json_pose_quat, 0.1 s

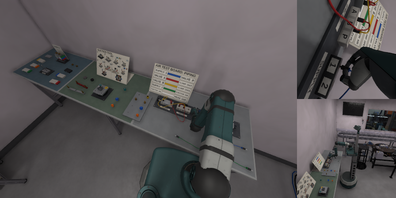R 610 -96 919, 62 -65 -44, 75 66 8, 1, tips 18 35 106, 19 57 108, 7 45 63. Base. Head 18 55. Camera 8 195 1800, 55 18 -82, 31 -95 0
{"arm": {"position": [0.610, -0.096, 0.919], "rotation": [0.493, 0.367, 0.767, -0.186], "gripper": 0.001, "thumb": [0.018, 0.035, 0.106], "index": [0.019, 0.057, 0.108], "middle": [0.007, 0.045, 0.063]}, "base": [0.000, 0.000, 0.000], "head": [0.313, 0.958]}

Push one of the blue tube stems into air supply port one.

{"arm": {"position": [0.608, -0.096, 0.907], "rotation": [0.491, 0.366, 0.768, -0.187], "gripper": 0.000, "thumb": [0.020, 0.054, 0.092], "index": [0.022, 0.038, 0.096], "middle": [0.007, 0.045, 0.062]}}
